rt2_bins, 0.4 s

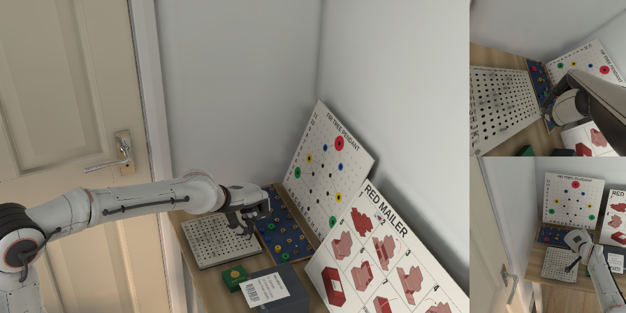R 643 -144 71, 12 -25 -96, 99 11 10, 0, tips 21 55 176, 23 77 178, 9 64 91, -14 60 81, -31 59 74. Base. Camera -246 -789 1169, 63 48 -61, 60 -80 -2

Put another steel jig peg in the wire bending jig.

0 93 158 121 128 128 147 255 128 128 128 128 128 128 128 128 128 128 128 128 128 128 128 128 128 128
